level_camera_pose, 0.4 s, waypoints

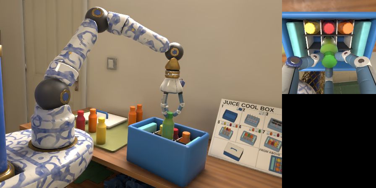R 136 255 886, 1 100 0, 36 -1 -93, 27, tips 0 -21 145, 19 11 146, -19 11 146. Base. Camera 493, 1 20 98, 100 -6 0
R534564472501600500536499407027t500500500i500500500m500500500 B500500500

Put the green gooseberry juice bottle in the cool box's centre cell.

R534579472501600499536499407012t500524487i467481477m533482476
